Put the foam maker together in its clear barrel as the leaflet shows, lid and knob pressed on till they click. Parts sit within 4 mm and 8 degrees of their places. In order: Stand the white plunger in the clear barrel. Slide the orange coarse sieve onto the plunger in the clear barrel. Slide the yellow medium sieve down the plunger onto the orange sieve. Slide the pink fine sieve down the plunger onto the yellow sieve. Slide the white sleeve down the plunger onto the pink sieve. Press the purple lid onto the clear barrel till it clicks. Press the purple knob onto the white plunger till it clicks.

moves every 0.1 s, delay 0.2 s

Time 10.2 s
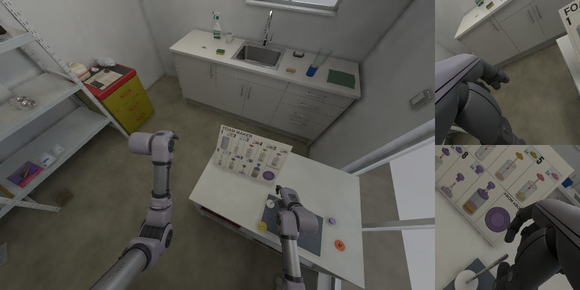C558 R581697295501600510510490599016t516525609i523567610m505544574r489540566l473538559e559653188 L445648342500600500490500401096t515512623i526395624m505394625r484394622l460398603e448643251

R500503500t499504500i499495500
Rt499504500i499495500
Rt500504500i500495500
Rt500503500i499495500
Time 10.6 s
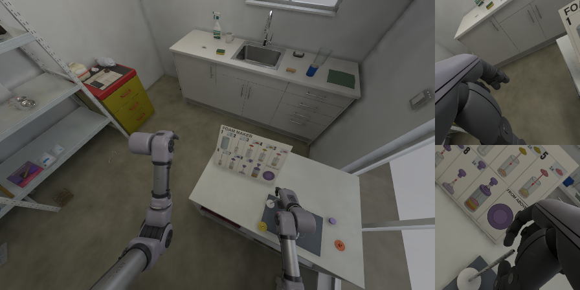C558 R581700295501600510510490599010t516527609i522561610m505544574r489540566l473538559e559653188 L445648342500600500490500401096t515512623i526395624m505394625r484394622l460398603e448643251

Rt500504500i499495500
Rt500504500i499495500
Rt500504500i499495500
Rt500505500
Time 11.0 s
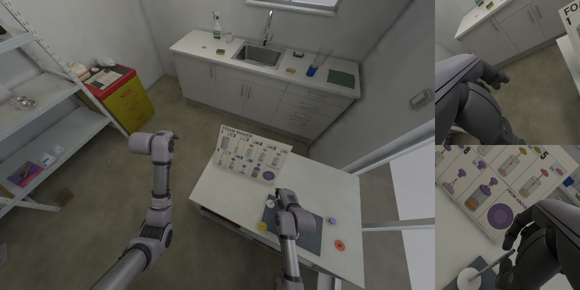C558 R581700295501600510510490599003t515531609i522555610m505544574r489540566l473538559e559653188 L445648342500600500490500401096t515512623i526395624m505394625r484394622l460398603e448643251

Rt500500499i500499499
Rt501502498i500497498m500500499r500500499l500500499
Rt501504497i500495496m500500497r500500497l500500497
Ri500496497
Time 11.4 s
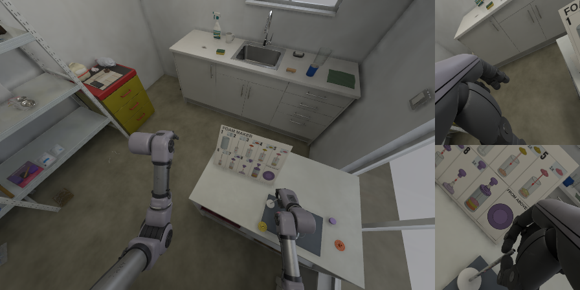C558 R581700295501600510510490599000t515534609i521551610m505544574r489540566l473538559e559653188 L445648342500600500490500401096t515512623i526395624m505394625r484394622l460398603e448643251

Rt501505498i500495497m500500497r500500497
Ri500496498m500500497r500500497l500500498
R500498500m500500497l500500498
R500490500m500500497r500500497l500500498
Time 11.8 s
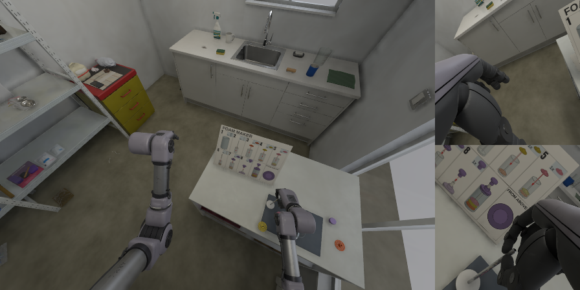C558 R581700295501600510510490599000t515535608i521550609m505544571r489540562l473538556e559653188 L445648342500600500490500401096t515512623i526395624m505394625r484394622l460398603e448643251

R501480498500501500500m500500497l500501498
R504468493500506500500i500495497m500500497r500501497l500501498
R508461486499510500500
R511463481499514500500m500501498l500501498
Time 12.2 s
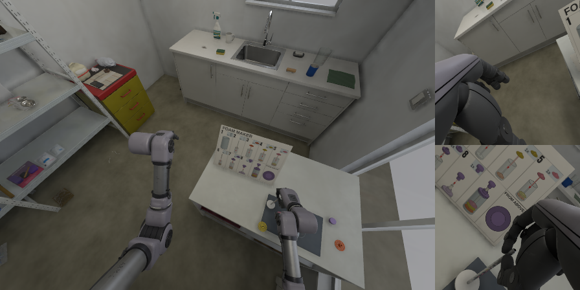C558 R581696295501600510511490599000t515535608i521551609m505544567r489541559l473538554e560653188 L445648342500600500490500401096t515512623i526395624m505394625r484394622l460398603e448643251

R513470478500516500500m500501498r500501499
R513477476500517500500
R514480477499517500500
R514483477499516500500
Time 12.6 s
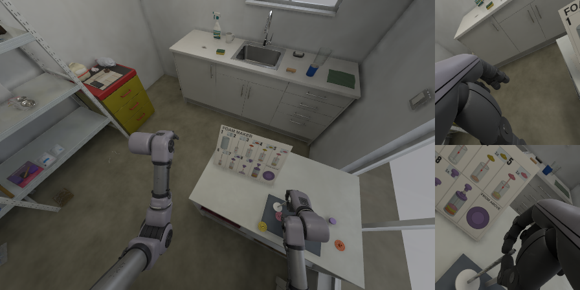C558 R585681287503600509529490595000t515535608i521550609m505545564r488542557l472539552e560652182 L445648342500600500490500401096t515512623i526395624m505394625r484394622l460398603e448643251

R515485475500516500500
R516488473500517500500
R517489471500516499500
R519491467500514499500
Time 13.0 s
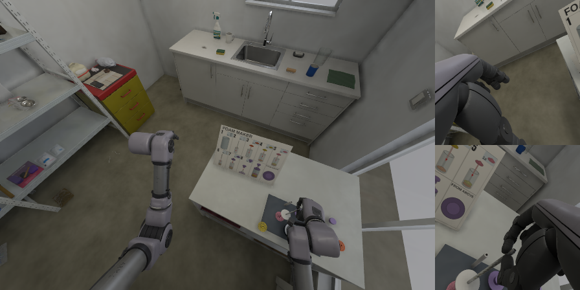C558 R591673277504600508552491585000t515535608i521550609m505545564r488542557l472539551e563650175 L445648342500600500490500401096t515512623i526395624m505394625r484394622l460398603e448643251

R520494465500512500500
R516499473500508500500
R510504483499504500500
R504505492
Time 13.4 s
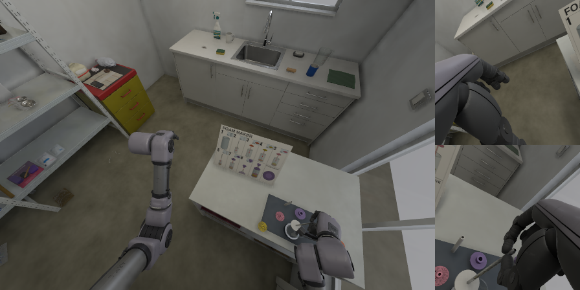C558 R600669263507600507569490572000t515535608i521550609m505545564r488542557l472539551e575642162 L445648342500600500490500401096t515512623i526395624m505394625r484394622l460398603e448643251

R502502497
hold
hold
R502505503
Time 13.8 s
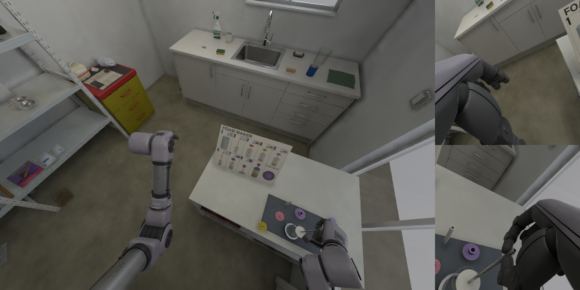C558 R602670258507600506571491569000t515535608i521550609m505545564r488542557l472539551e582637157 L445648342500600500490500401096t515512623i526395624m505394625r484394622l460398603e448643251

R504509506
R503509505
R501508501
R500508499
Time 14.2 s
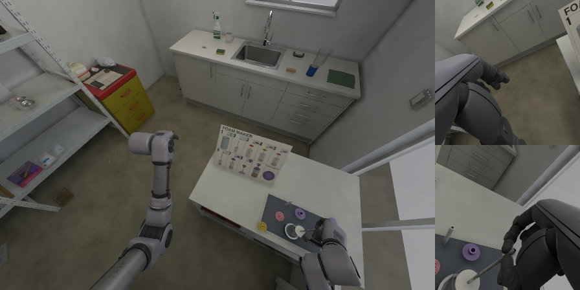C558 R603672259507600506571491570000t515535608i521550609m505545564r488542557l472539551e582637158 L445648342500600500490500401096t515512623i526395624m505394625r484394622l460398603e448643251

R500508500
hold
hold
hold
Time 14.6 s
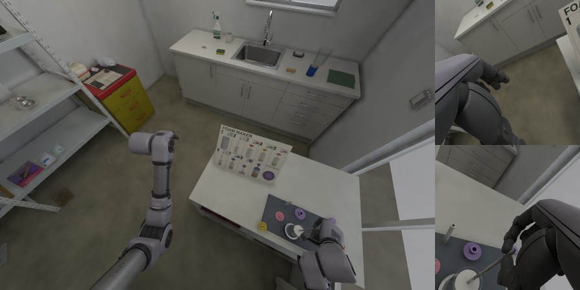C558 R604676260507600506571491569000t515535608i521550609m505545564r488542557l472539551e580638158 L445648342500600500490500401096t515512623i526395624m505394625r484394622l460398603e448643251

R500509499
R500520499
R500529499
R500534500
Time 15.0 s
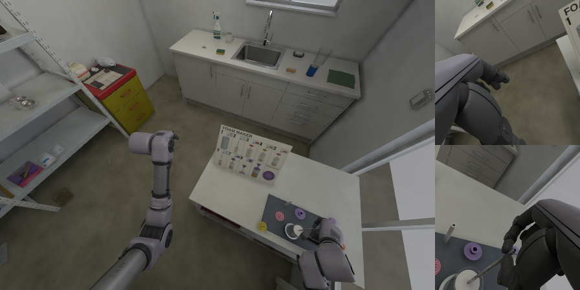C558 R604677260507600506571491570000t515535608i521550609m505545564r488542557l472539551e579638158 L445648342500600500490500401096t515512623i526395624m505394625r484394622l460398603e448643251

R500535500501500500500
R500534500
R500525500
R500517500
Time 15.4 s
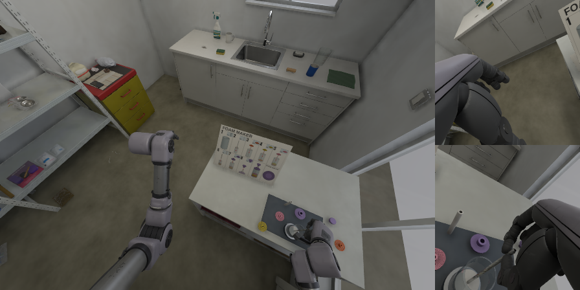C558 R604691260507600506571491570000t515535608i521550609m505545564r488542557l472539551e573641158 L445648342500600500490500401096t515512623i526395624m505394625r484394622l460398603e448643251

R500508499
hold
hold
R500500500t500502500i500497499
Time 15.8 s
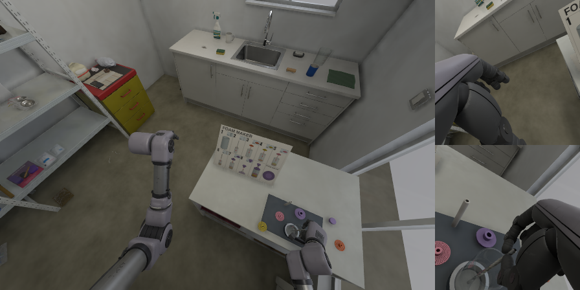C558 R604699260507600507571490570000t515535608i521550609m505545564r488542557l472539551e570642159 L445648342500600500490500401096t515512623i526395624m505394625r484394622l460398603e448643251

Rt500500501i500499500
R500499500t500499500i500501500
R500498500
R501494500t500499499i500502499
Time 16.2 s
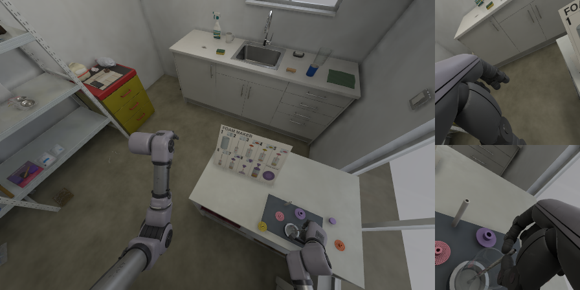C558 R604699259507600507571490569000t515535608i521550610m505545564r488542557l472539551e570642159 L445648342500600500490500401096t515512623i526395624m505394625r484394622l460398603e448643251

R502490500t500499500i500502500
R509492498t500495500i500505500m500500501
R517499495500501500500t500492500i501511500m500499505r500499504l500499504
R529506492500504500500t500490500i501513500m500499507r500498506l500498505
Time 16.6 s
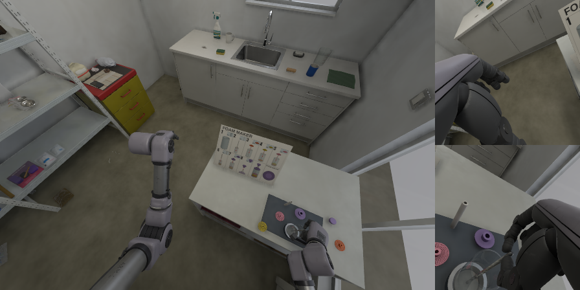C558 R604697259507600507571490569000t515533608i521553609m505545564r488542557l472539551e571641158 L445648342500600500490500401096t515512623i526395624m505394625r484394622l460398603e448643251

R536513489499506500500t500489501i501513500m500499507r500498507l500498505
R541518488499509501500t501494500m500500505r500499505l500500504
R544521487500512501500m500500503r500500503l500500503
R544521488500514501500t500501500m500500502
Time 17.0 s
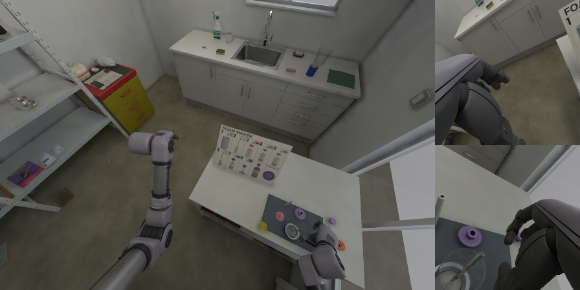C558 R615699256507600506575491566017t515523608i523566609m505543570r489540563l473537556e585636157 L445648342500600500490500401096t515512623i526395624m505394625r484394622l460398603e448643251

R543522488499515501500t500502500r500500501l500500501
R541521488499515501500m500500501
R541522487499515500500
R541523488499514500500
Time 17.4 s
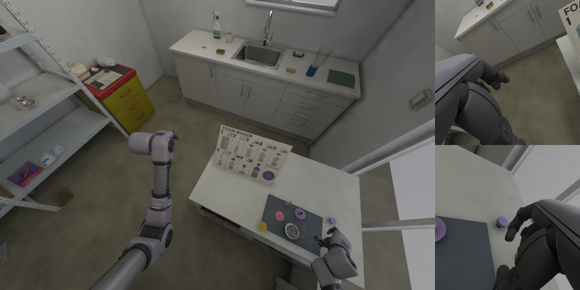C558 R634708251505600504586493550021t515521608i523570609m505543574r489540565l473537559e595632161 L445648342500600500490500401096t515512623i526395624m505394625r484394622l460398603e448643251

R542524488499513500500
R540522489500510500500
R535519490500506500500
R526515492500503500500
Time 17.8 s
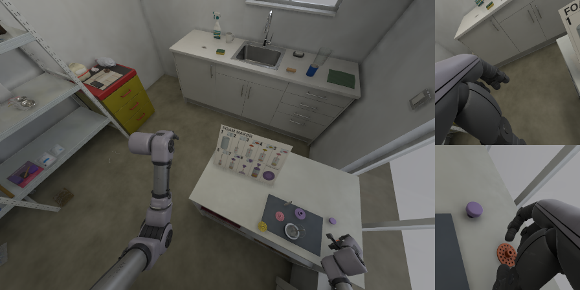C558 R652718246505600502595495531020t516522608i523570609m505543574r489540566l473538559e599634169 L445648342500600500490500401096t515512623i526395624m505394625r484394622l460398603e448643251

R516510495
R508505497499501499500
hold
R500500500
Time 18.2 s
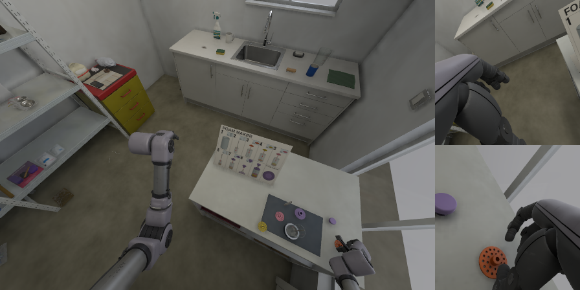C558 R664725242505600502597495525020t516522608i523570609m505543574r489540566l473538559e600636176 L445648342500600500490500401096t515512623i526395624m505394625r484394622l460398603e448643251

hold
R500501500t500501500i500499500
R500507501t500504500i500495500
R500513501t500504500
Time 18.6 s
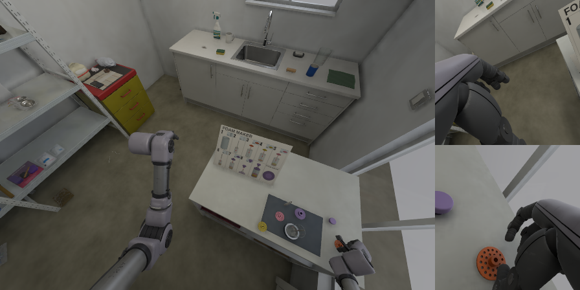C558 R665725242505600501597495524020t516522608i523570609m505543574r489540566l473538559e600636176 L445648342500600500490500401096t515512623i526395624m505394625r484394622l460398603e448643251

R500516501t500504500i500495500
R500515500i500495500
R500511500t500502500i500495500
R500507500t500502500i500495500
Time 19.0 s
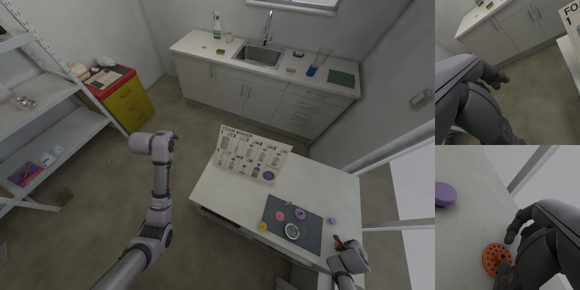C558 R665731242505600501597495525013t516526608i522565609m505543574r489540566l473538559e598639180 L445648342500600500490500401096t515512623i526395624m505394625r484394622l460398603e448643251

Rt500503500i500495500
Rt500503500i500495500
Rt500503500i500495500
Rt500504501i500501500
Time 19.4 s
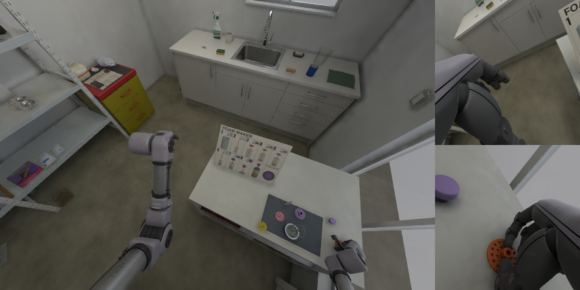C558 R665733242505600501597495525006t516530608i522558610m505543574r489540566l473538559e597640183 L445648342500600500490500401096t515512623i526395624m505394625r484394622l460398603e448643251

Rt500501500i500498499
Rt501504498i500495496m500500497r500500498l500500498
Rt501506497i499490495r500500497
Rt501507497m500500497l500500497
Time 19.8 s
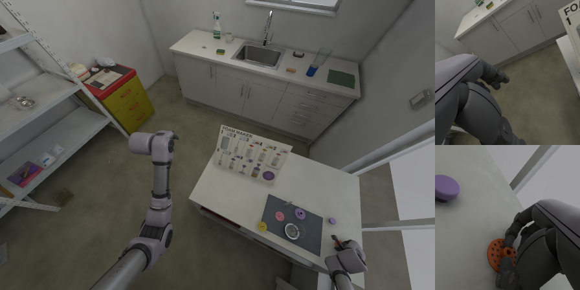C558 R665733242505600501597495525004t516532608i522558610m505543574r489540566l473538559e597640183 L445648342500600500490500401096t515512623i526395624m505394625r484394622l460398603e448643251

Rt501508497i499491496m500500497r500500497
Rt501509497m500500497r500500497l500500498
R499499500m500500497l500500498
R498493500m500500497r500500497l500500498
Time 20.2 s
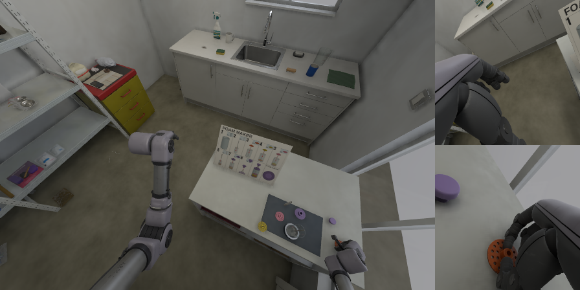C558 R665733242505600501597495524003t515532608i522556609m505544570r489540562l473538556e597640183 L445648342500600500490500401096t515512623i526395624m505394625r484394622l460398603e448643251

R496485501500499500500
R487476504500496500500m500500497r500501497l500501498
R476471507500493500500
R469470508500489501500
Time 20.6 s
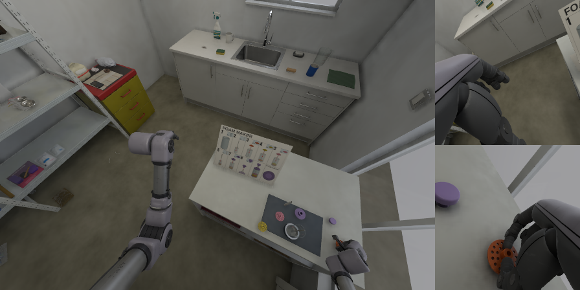C558 R662727243506600501596494527003t514532608i522556610m505544566r489540558l473538554e598637177 L445648342500600500490500401096t515512623i526395624m505394625r484394622l460398603e448643251

R468471509500485501500t503509497m500501498r500501499l500501498
R470474509500483501500
R472478508500483501500
R473480508500483500500t502509496r500501499l500501499
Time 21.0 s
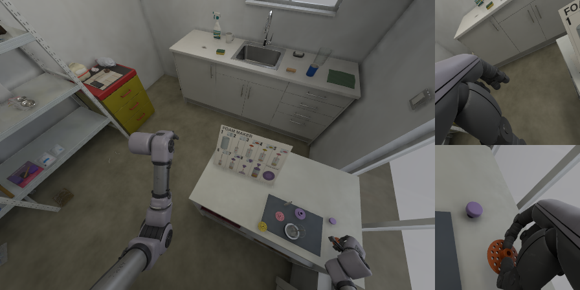C558 R650716246505600502590495543003t515532608i522556610m505544564r488542557l472539552e601632167 L445648342500600500490500401096t515512623i526395624m505394625r484394622l460398603e448643251

R475481507500483500500
R475482507500484501500
R475481507501483501500
R474482508501483500500
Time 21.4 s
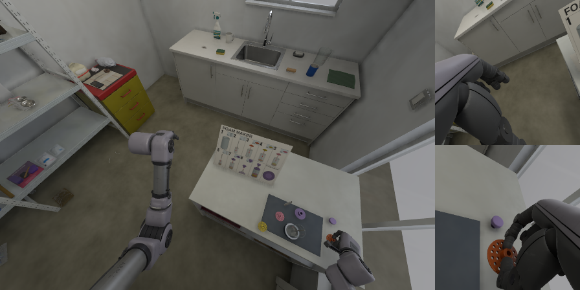C558 R639707249504600503577495564003t515532608i522556610m505545563r488543556l472540550e604625160 L445648342500600500490500401096t515512623i526395624m505394625r484394622l460398603e448643251

R473481508500484500500
R470480509500484501500
R467478510500484500500
R466479510500487500500
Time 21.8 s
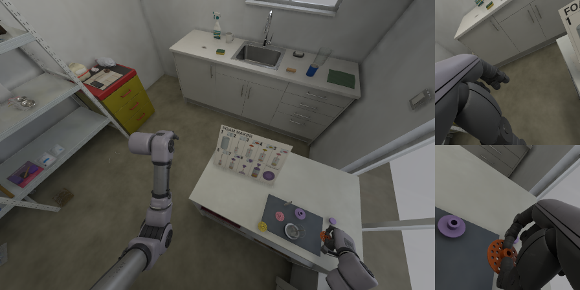C558 R627699253504600504559494581003t515532608i522556610m505545563r488543556l472540550e607619156 L445648342500600500490500401096t515512623i526395624m505394625r484394622l460398603e448643251

R466482510500491501500
R474490507500495501500
R483497505500498500500
R491500503
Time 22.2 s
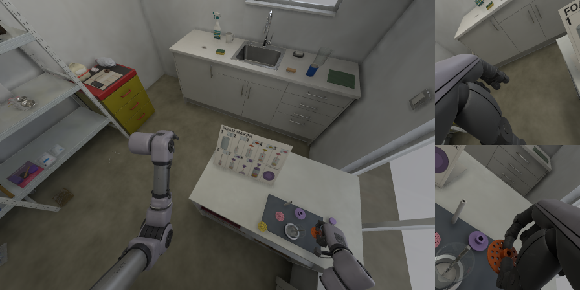C558 R613691257503600505544494590003t515532608i522556610m505545563r488543556l472540550e606619154 L445648342500600500490500401096t515512623i526395624m505394625r484394622l460398603e448643251

hold
hold
hold
R493500502
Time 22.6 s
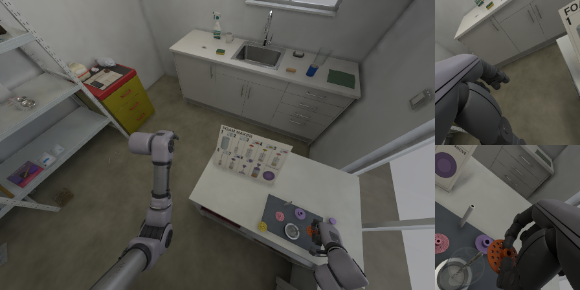C558 R610690258503600505543494590003t515532608i522556610m505545563r488543556l472540550e600624154 L445648342500600500490500401096t515512623i526395624m505394625r484394622l460398603e448643251

R486501503
R483503504
R486504503
R493505502
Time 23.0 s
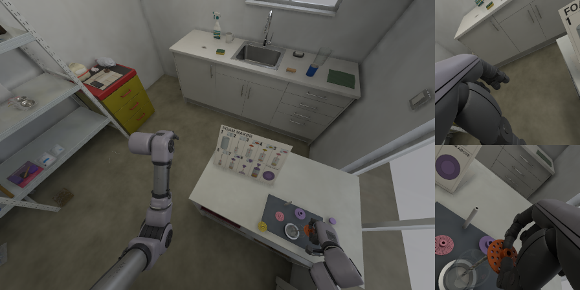C558 R606691258503600505543494590003t515532608i522556610m505545563r488543556l472540550e596627154 L445648342500600500490500401096t515512623i526395624m505394625r484394622l460398603e448643251

R498506501
R500506500
R500506500
R500504500
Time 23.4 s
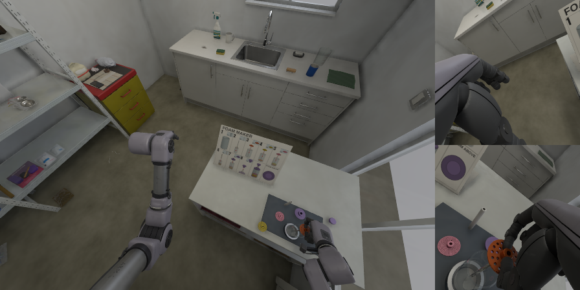C558 R603693259503600505543494590003t515532608i522556610m505545563r488543556l472540550e588632154 L445648342500600500490500401096t515512623i526395624m505394625r484394622l460398603e448643251

hold
Rt503509496
hold
R500502499
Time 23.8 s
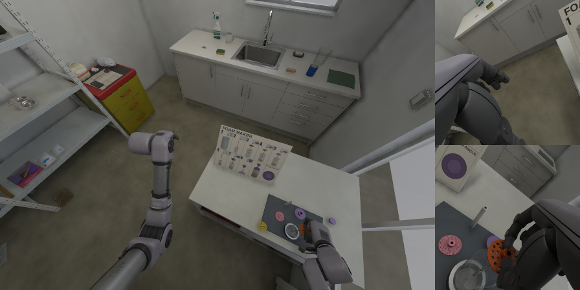C558 R603694259503600505543494590003t515532608i522556610m505545563r488543556l472540550e586633154 L445648342500600500490500401096t515512623i526395624m505394625r484394622l460398603e448643251

R500510499
R499518499
R498522500
R499521500
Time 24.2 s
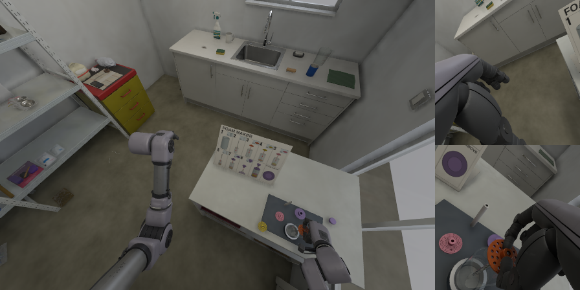C558 R603697259503600505543495590003t515532608i522556610m505545563r488543556l472540550e585634155 L445648342500600500490500401096t515512623i526395624m505394625r484394622l460398603e448643251

R500518500
R500512499
R500506500
hold
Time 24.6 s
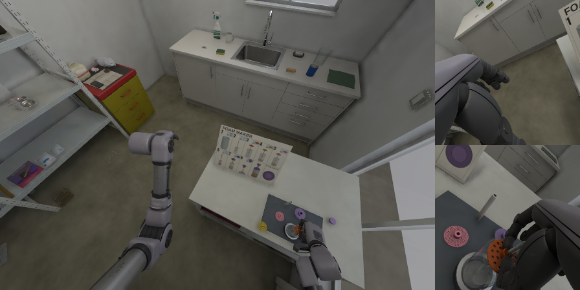C558 R603706259503600505543495590003t515532608i522556610m505545563r488543556l472540550e579638156 L445648342500600500490500401096t515512623i526395624m505394625r484394622l460398603e448643251

hold
hold
R500499500t502507497i499493496
Rt501502499i500497499
R500498500t500499500i500501500
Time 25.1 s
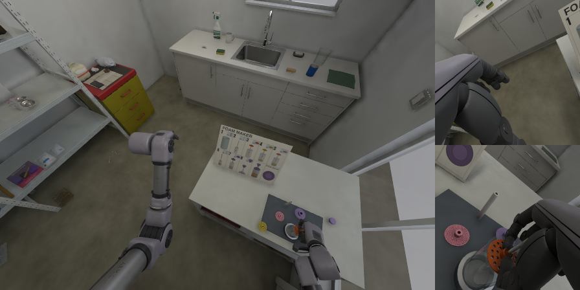C558 R603707259503600505543494590003t515532608i522556610m505545563r488543556l472540550e579638157 L445648342500600500490500401096t515512623i526395624m505394625r484394622l460398603e448643251

R500497500
R500492500t500499500i500501500
R500486500t500499500i500501500
R499481500t500497500i500503500
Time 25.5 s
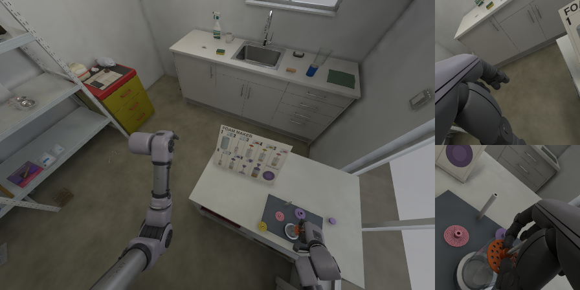C558 R602705259503600505543494590005t515530608i522557610m505545563r488543556l472540550e579638157 L445648342500600500490500401096t515512623i526395624m505394625r484394622l460398603e448643251

R497481500t500494500i501509499m500499503r500499503l500499503
R488488502500499500500t500491500i501511499m500499507r500499505l500499504
R477497504500497500500t500493501i501510500m500498507r500499505l500499505
R466508505500494501500t500497500m500500506r500499506l500499505
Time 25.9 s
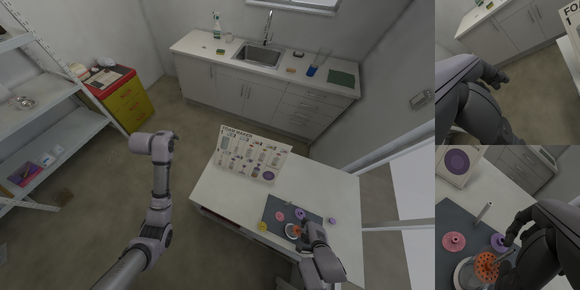C558 R601698259503600505543494590012t515526608i522563610m505544565r488542557l472540552e582636155 L445648342500600500490500401096t515512623i526395624m505394625r484394622l460398603e448643251

R459516505500491500500i500502500m500500504r500499505l500499504
R457522506500489500500t500501500m500501503r500499504l500499503
R457525506500487501500l500499502
R459529506500486501500m500500501
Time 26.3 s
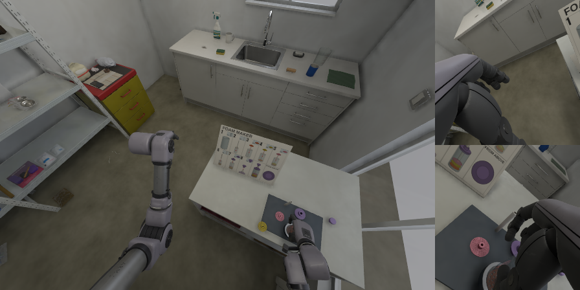C558 R586702261502600505534494594020t515521608i523571610m505543572r489541564l473538558e564642156 L445648342500600500490500401096t515512623i526395624m505394625r484394622l460398603e448643251

R462531506500487500500m500500501
R469533505500490500500
R476532503500493501500
R486526501500495501500
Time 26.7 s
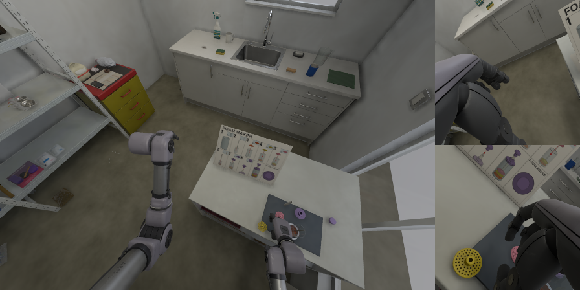C558 R569715263501600505515495599020t515522609i523571610m505543574r489540566l473537559e546645162 L445648342500600500490500401096t515512623i526395624m505394625r484394622l460398603e448643251

R494519501
R499510500
hold
hold
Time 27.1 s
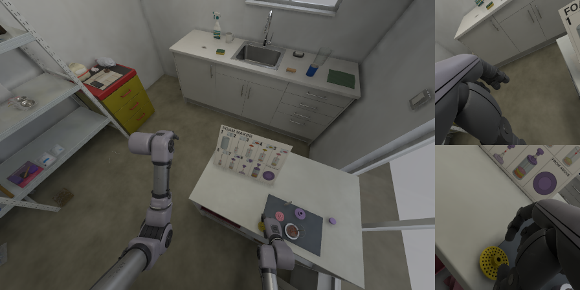C558 R564725264500600505510495599020t515522609i523571610m505544574r489540566l473537559e542646166 L445648342500600500490500401096t515512623i526395624m505394625r484394622l460398603e448643251

R500500500
R500501500t501501500i500498500
R501506501t500505500i499495500
R502510501
R502512502i500495500
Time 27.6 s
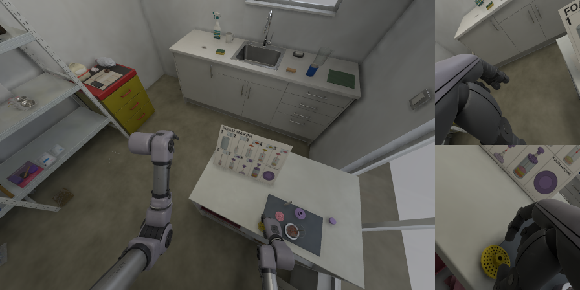C558 R564726264500600505510495599019t515523609i523569610m505544574r489540566l473537559e542647167 L445648342500600500490500401096t515512623i526395624m505394625r484394622l460398603e448643251

R501512501i499495500
R500509500t500501500i499495500
R500505500t500502500i499495500
R500503500t500503500i499495500
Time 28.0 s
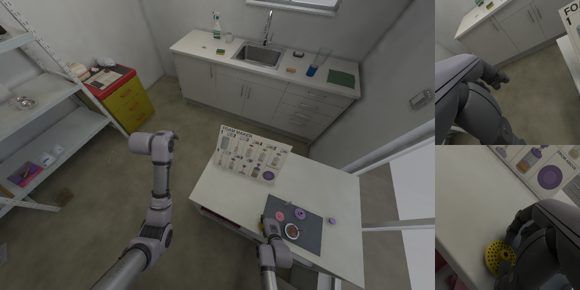C558 R564731265500600505510495599011t515527609i522563610m505544574r489540566l473537559e543648169 L445648342500600500490500401096t515512623i526395624m505394625r484394622l460398603e448643251

Rt500504500i499495500
Rt500504500i499495500
Rt500499500i500499500
Rt501502499i500497498m500500499
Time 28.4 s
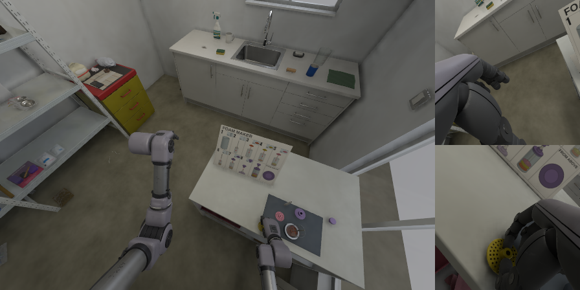C558 R564732265500600505510495599004t515531608i522557610m505544574r489540566l473537559e543648169 L445648342500600500490500401096t515512623i526395624m505394625r484394622l460398603e448643251

Rt501505498i500494496m500500497r500500497l500500498
Rt501508497i499492495
Rt501508497m500500497r500500497l500500497
Rt501509497i499491495m500500497r500500497
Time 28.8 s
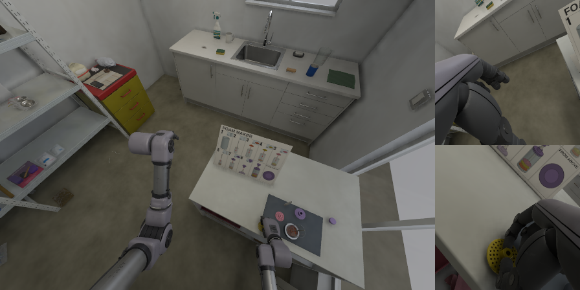C558 R564732264500600505510495599004t515531608i522556609m505544572r489540564l473537558e543648169 L445648342500600500490500401096t515512623i526395624m505394625r484394622l460398603e448643251

Rm500500497l500500498
R500498500m500500497r500500497l500500498
R502490499t502509497m500500497r500501497l500500498
R505481498500502500500
